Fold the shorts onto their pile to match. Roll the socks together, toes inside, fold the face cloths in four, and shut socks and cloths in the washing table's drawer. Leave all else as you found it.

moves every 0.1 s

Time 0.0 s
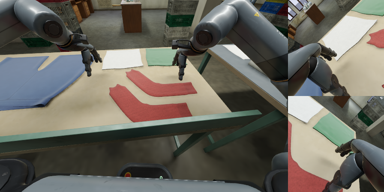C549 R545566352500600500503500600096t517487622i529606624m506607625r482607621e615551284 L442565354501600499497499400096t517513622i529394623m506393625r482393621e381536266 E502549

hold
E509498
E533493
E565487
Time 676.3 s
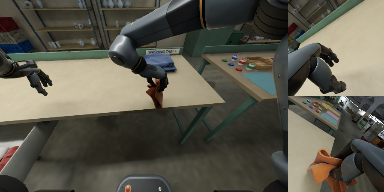C545 R519573340517598508598482501008t515534623i524557626m506560625r487552620e553497293 L386575337500600500544500410054t517489624i527418625m506418625r484418621e378537228 E500545

R501499499 B477501449
R501499499501501501500 B475501443
L501499500 B472502437
R500499500500500500500 B470502433
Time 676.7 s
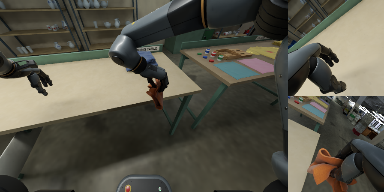C545 R519573340517598509599483500008t514534623i524557626m506560625r487553620e553497293 L387575337500600500544500410054t517489624i527418625m506418625r484418621e378537228 E500545

R501499499r500497499 B469502430
B468502428
B466503423
Rr500496498 L500500500 B465503421
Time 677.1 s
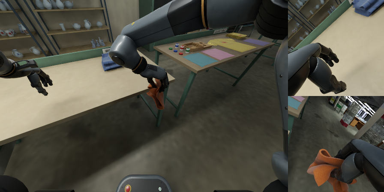C545 R519573340517598509599483500008t513534623i524556626m506560625r487554621e554497293 L387575338500600500544500410054t517489624i527418625m506418625r484418621e378537228 E500545

B464503420
B463503420
B463503418
B463503417
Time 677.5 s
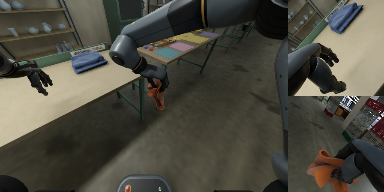C545 R519572340517598509599483500008t511534623i524556626m506560625r487554621e553497293 L387575338499600500544500410054t517489624i527418625m506418625r484418621e378537229 E500545

Rt510537483 B463503417
Ri498476489 B464503418
B464503420
Ri498476489 L500500500 B465503423
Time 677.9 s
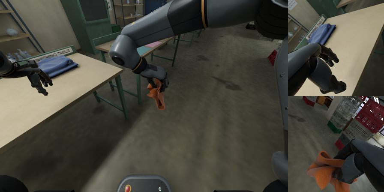C545 R519573340517598509599483500007t510534623i524555626m506560625r487555621e553497293 L387575338499600500544500410054t517489624i527418625m506418625r484418621e378537229 E500545

B466503425
Rt512538483 B468503428
Rm500487495 B470503432
Ri498477489 B471502437
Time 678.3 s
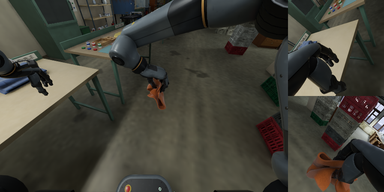C545 R519572340517598509599483500007t508533623i524553625m506560625r487555621e553497293 L387575338499600500544500410054t517489624i527418625m506418625r484418621e378537229 E500545

Rt513539482 B473502442
Ri498477489m500487494 L499500499 B475502446
R499500500 L499500499 B478502450
B481502456
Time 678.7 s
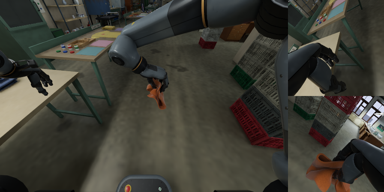C545 R519572340517598509599483500006t507533623i524552625m506559625r487555621e553497293 L387575338499600500544500410054t517489624i527418625m506418625r484418621e378537229 E500545

B483502462
B485501468
R499499500 L499500499 B489501475
B492501481
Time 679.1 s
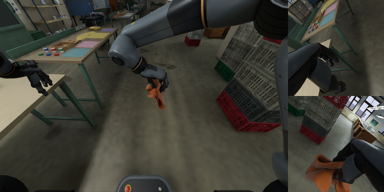C545 R519572340517598509599483500006t507533623i524552625m506559625r487556621e553497293 L386575338499600500544500410054t517489624i527418625m506418625r484418621e378537229 E500545

Rt514540482 B494501485
L499500500
R500500500m500487494 B498501497
B493501498
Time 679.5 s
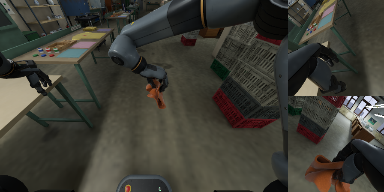C545 R519572340517598509599483500006t507533623i524552625m506559625r487556621e553497293 L386575337499600500544500410054t517489624i527418625m506418625r484418621e378537228 E500545

B487501498
L501499498 B480501501
B473501504
B467501507
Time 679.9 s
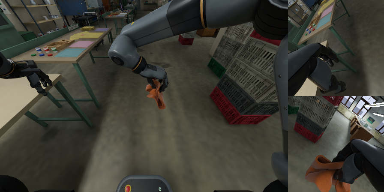C545 R518573340517598509599483500006t506533623i524552625m506559625r487556621e553497293 L386575337499600500544500410054t517489624i527418625m506418625r484418621e378537228 E500545

B462500509
B457500509
B452499509
B447499508
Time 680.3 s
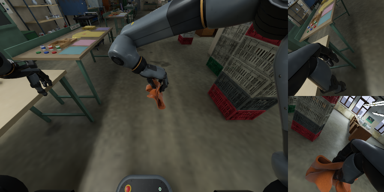C545 R519573340517598509599483500006t506533623i524552625m506559625r487556621e553497293 L386575337499600500544500410054t517489624i527418625m506418625r484418621e378537228 E500545

B442499507
B439499505
B436499505
B433498504
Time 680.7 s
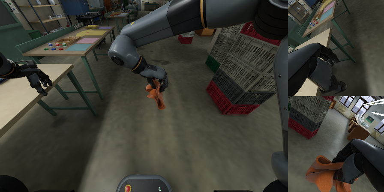C545 R519572340517598509599483500006t506533623i524552625m506559625r487556621e553497289 L386575337499600500544500410054t517489624i527418625m506418625r484418621e378537224 E500545

B430498503
B429498501
B428499499
B428499498
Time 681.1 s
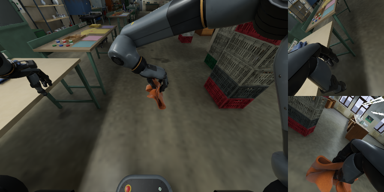C545 R519572340517598509599483500006t506533623i524552625m506559625r487556621e553497293 L386575337500600500544500410054t517489624i527418625m506418625r484418621e378537228 E500545

B428499498
B429499498
B431499498
B433499497
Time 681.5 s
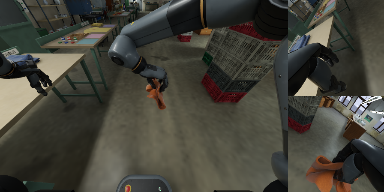C545 R519572340517598509599483500006t506533623i524552625m506559625r487556621e553497289 L386575337500600500544500410054t517489624i527418625m506418625r484418621e378537225 E500545

B435499497
B438499497
R500500500 B442499497
B446500497
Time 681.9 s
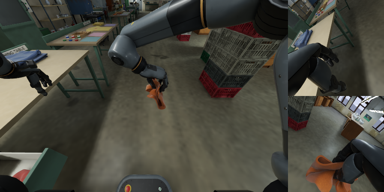C545 R519572340517598509599483500006t506533623i524552625m506559625r487556621e553497293 L386575337499600500544500410054t517489624i527418625m506418625r484418621e378537229 E500545

B450500497
B456500499
B461500500
B467500500
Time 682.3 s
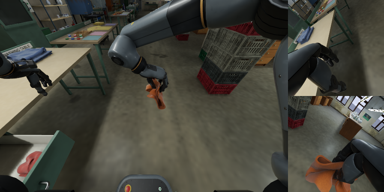C545 R518572340517598509599483500006t506533623i524552625m506559625r487556621e553497293 L386575337499600500544500410054t517489624i527418625m506418625r484418621e378537229 E500545

B472500499
B479500500
B485500500
B492500501
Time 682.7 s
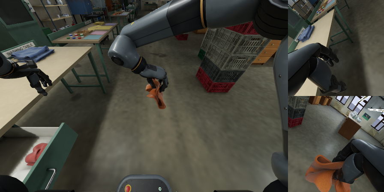C545 R518572340517598509599483500006t506533623i524552625m506559625r487556621e553497293 L386575337499600500544501410054t517489624i527418625m506418625r484418621e378537229 E500545

hold
B500500506
B500500513
B500500522
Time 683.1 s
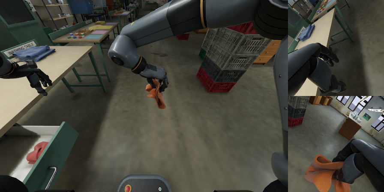C545 R518573340517598509599483500006t506533623i524552625m506559625r487556621e553497293 L386575337499600500544500410054t517489624i527418625m506418625r484418621e378537228 E500545

L499499498 B500500528
Ri498478489 B500500534
R499500500 B500500539
L500500500 B500500545
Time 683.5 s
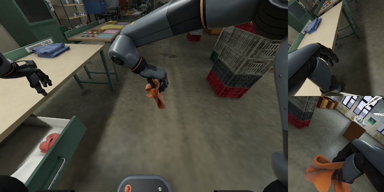C545 R518573340517598509599483500006t507533623i524552625m506559625r487556621e553497293 L386575337499600500544500410054t517489624i527418625m506418625r484418621e378537228 E500545

L499500499 B500500550
B500500555
B500500560
R499500500 L500500499500499500500 B500500565
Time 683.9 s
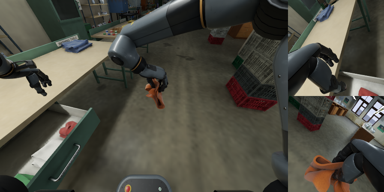C545 R518573340517598509599483500006t508533623i524552625m506559625r487555621e553497293 L386575337499600500544500410054t517489624i527418625m506418625r484418621e378537228 E500545

B500500569
R499499499500499500500 B500499573
R500499499 B500499576
B500499580
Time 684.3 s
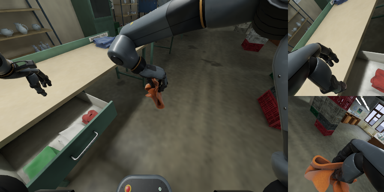C545 R518572340517598509599483501007t509533623i524553625m506559625r487555621e553497293 L386575337500600500545500411054t517489624i527418625m506418625r484418621e378537228 E500545

B500499581
R500500500 B501499583
B501499584
L500499500 B500499585
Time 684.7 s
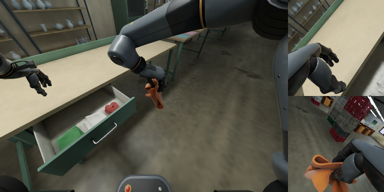C545 R518572340517598509599483501007t511533624i524553626m506559625r487554621e550497295 L386575337500600500545500411054t517489624i527418625m506418625r484418621e378537224 E500545

B500499585
B500499583
Rt510540481 B500499582
B501499580
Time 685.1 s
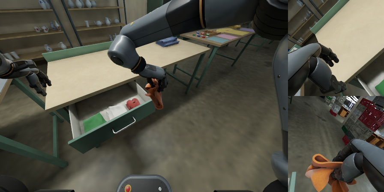C545 R518573340517598509599483501007t512533624i524554626m506559625r487553620e553497293 L386575337500600500545500410054t517489624i527418625m506418625r484418621e378537228 E500545

B501499578
B500499576
B500499572
B501499567
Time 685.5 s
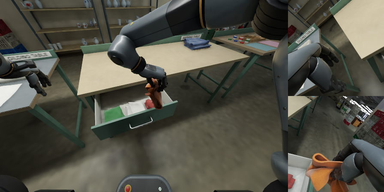C545 R518573340517598509599483501007t513533624i524554626m506559625r487552620e551497294 L386575337500600500545500410054t517489624i527418625m506418625r484418621e378537224 E500545

L501500500 B501499563
B501499558
B501499553
Ri498475488 B500499547
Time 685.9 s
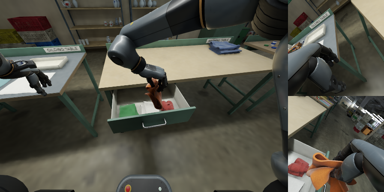C545 R518573340517598509599483500007t514533624i524554626m506558625r487552620e553497293 L386575337500600500545500410054t517489624i527418625m506418625r484418621e378537228 E500545

L501499500 B500499542
B501499535
R502500500 B501499528
L501500501 B501499522
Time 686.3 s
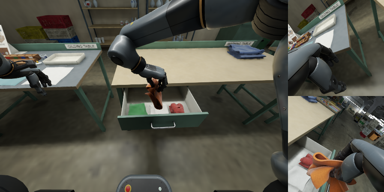C545 R518573340517598509599483501007t514533624i524555626m506558625r487551620e553497293 L386575337500600500545500411054t517489624i527418625m506418625r484418621e378537228 E500545

L501500501 B500499516
R501499500500500500500 L501500501500501500500 B500499509
hold
R501500500
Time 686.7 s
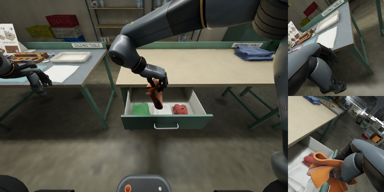C545 R518572340517598509599483500007t514533624i524555626m506558625r487551620e553497293 L386575337500600500544500410054t517489624i527418625m506418625r484418621e379537228 E500545

hold
hold
hold
B500500500
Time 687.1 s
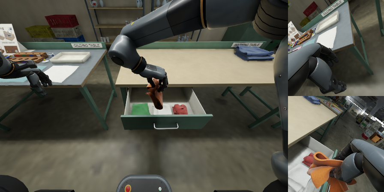C545 R518572340517598509599483500007t514533624i524555626m506558625r487551620e553497293 L386575337500600500544500410054t517489624i527418625m506418625r484418621e378537228 E500545

hold
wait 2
R507502508
R514504516
R517506520500500499500
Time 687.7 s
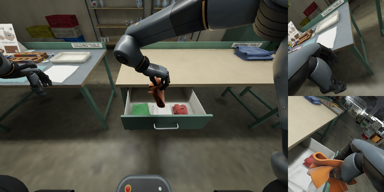C545 R522574345517598509599483500007t514533624i524555626m506558625r487551620e555498294 L386575337500600500544500410054t517489624i527418625m506418625r484418621e378537228 E500545

R517507520
R517509518
R517511517
R517512516500500499500
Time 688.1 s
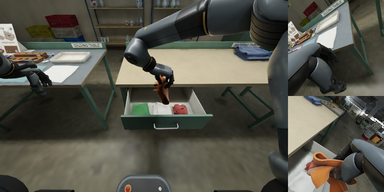C545 R530578353518598509598482500007t514533624i524555626m506558625r487551620e557501297 L386575337500600500544500410054t517489624i527418625m506418625r484418621e378537228 E500545

R518514514
R517516511
R517517508500499499500
R517520506500499498500
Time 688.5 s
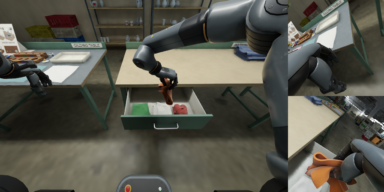C545 R536584357519598508598481500007t514533624i524555626m506558625r487551620e560505299 L386575337500600500544500410054t517489624i527418625m506418625r484418621e378537228 E500545

R517524505
R516527505500500499500
R515528504500500499500
R511528503e497511507
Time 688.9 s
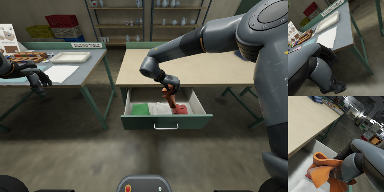C545 R544598360521597508598479500007t515533624i524555626m506558625r487551620e561510302 L386575337500600500544500410054t517489624i527418625m506418625r484418621e378537228 E500545

R508528501501499498500e495512507
R505527500
R503526500500500499500e499518509
R502525500500500498500e501520509
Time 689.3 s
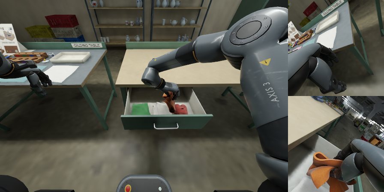C545 R547610360524597508597476500007t515533624i524555626m506558625r487551620e560517306 L386575337500600500544500410054t517489624i527418625m506418625r484418621e378537228 E500545

R502524499e501519508
R501523500500499498500
R500521500
R500512499
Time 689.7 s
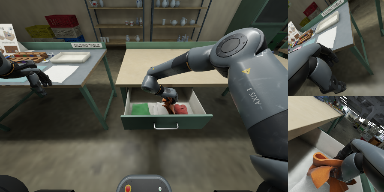C545 R547619360526596509597474500007t515533624i524555626m506558625r487551620e559525309 L386575337500600500544500410054t517489624i527418625m506418625r484418621e378537228 E500545

hold
R500500499500500500500
hold
R500500500
hold
R500501500
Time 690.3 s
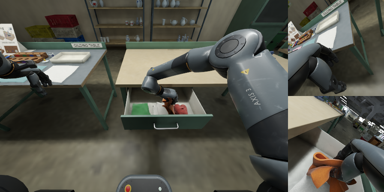C545 R547619360526596509597474500007t515533624i524555626m506558625r487551620e559525309 L386575337500600500544500410054t517489624i527418625m506418625r484418621e378537228 E500545

R498505500
R495509500
R492510500
R491508500
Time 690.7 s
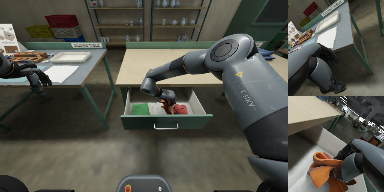C545 R545623360526596509597474500007t515533624i524555626m506558625r487551620e557528310 L386575337500600500544500410054t517489624i527418625m506418625r484418621e378537228 E500545

R489507499
R487507499
R485507500
R486507500
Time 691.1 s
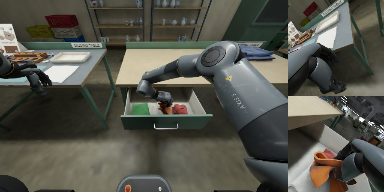C545 R539626360526596509597474500007t515533624i524555626m506558625r487551620e552532311 L386575337500600500544500410054t517489624i527418625m506418625r484418621e378537228 E500545

R487508499500500501500
R488508500
R489508500500499502500
R489508499
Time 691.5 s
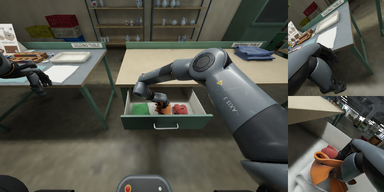C545 R534629360524597508597476500007t515533624i524555626m506558625r487551620e549535311 L386575337500600500544500410054t517489624i527418625m506418625r484418621e378537228 E500545

R490507499
R492506500500500501500
hold
hold
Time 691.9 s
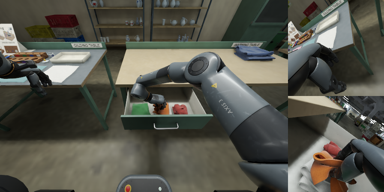C545 R531632360523597508597477500007t515533624i524555626m506558625r487551620e547538312 L386575337500600500544500410054t517489624i527418625m506418625r484418621e378537228 E500545

hold
R500500500
hold
R500502500500500501500
R500505500500500502500
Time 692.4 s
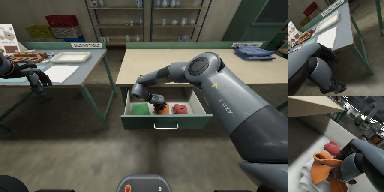C545 R531633360522597508598478500007t515533624i524555626m506558625r487551620e547538312 L386575337500600500544500410054t517489624i527418625m506418625r484418621e378537228 E500545

R499506500500500502500
R499507500500499502500
R499507500500499502500
R499506500500500502500
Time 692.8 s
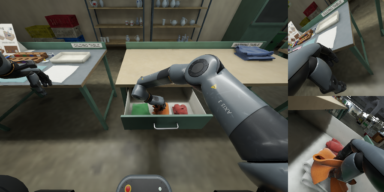C545 R530636360519598508598481500007t515533624i524555626m506558625r487551620e548540312 L386575337500600500544500410054t517489624i527418625m506418625r484418621e378537228 E500545

R499506501500500502500
R499507500500500502500
R500505500
R500502500
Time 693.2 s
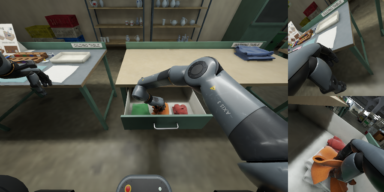C545 R530638360517598508599483500007t514533624i524555626m506558625r487551619e548541312 L386575337500600500544500410054t517489624i527418625m506418625r484418621e378537228 E500545

hold
hold
R499500500500500503500t507540481
R497499500500500505500t506531487i499483493m500494497r500505501
R496499500500500505500t503502499i501509501m500513501r498522504
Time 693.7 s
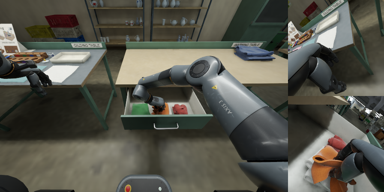C545 R529638360513599509599487499007t514533624i524555626m506558625r487552620e550541312 L386575337500600500544500410054t517489624i527418625m506418625r484418621e378537228 E500545

R495500500500500504500t502474500i503529500m500525501r497535503
R495500500500500504500t502466499i503531499m500528500r497535500
R496500500500500503500t502465498i503526497m500520499
R496499500500500503500t501484499i502516498m500513499
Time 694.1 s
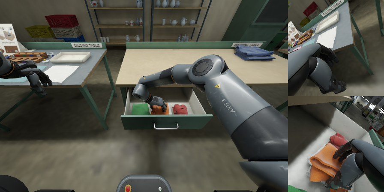C545 R527638360508599509600492499066t517504624i527586626m506587625r484590622e551540312 L386575337500600500544500410054t517489624i527418625m506418625r484418621e378537228 E500545

R495500499t500496500i501507499
R495500499500499502500
R495500500t500502500
R496499500500500501500
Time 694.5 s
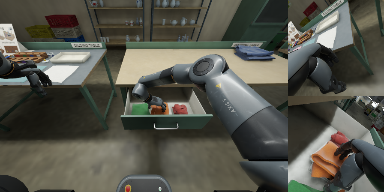C545 R524638360505599509600495500077t517500624i528593625m506593625r483593621e551540312 L386575337500600500544500410054t517489624i527418625m506418625r484418621e378537228 E500545

R497500500500500502500t500501500
R498500500
R498500500500500501500
R497499500
